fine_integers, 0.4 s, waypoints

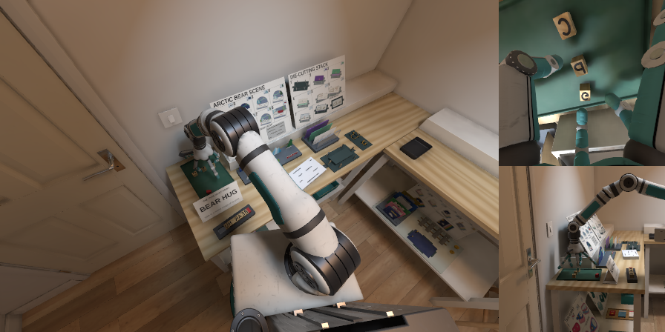R 621 328 873, -1 -3 -100, 73 -69 2, 77, tips 0 -51 147, 113 -37 129, 26 35 147, -26 36 147, -113 -36 129. Base. Camera 14 180 1703, 56 -8 -83, -13 -99 0
62147,32789,87308,28618,12358,-271,7661,0,-5095,14683,11261,-3659,12942,2556,3523,14680,-2589,3611,14695,-11264,-3629,12910,0,0,0

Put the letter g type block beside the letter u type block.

62542,31830,87250,29422,10504,-271,4748,0,-3310,14686,11258,-3693,12926,1855,2459,14691,-1888,2550,14702,-11278,-3631,12896,-14,13,0
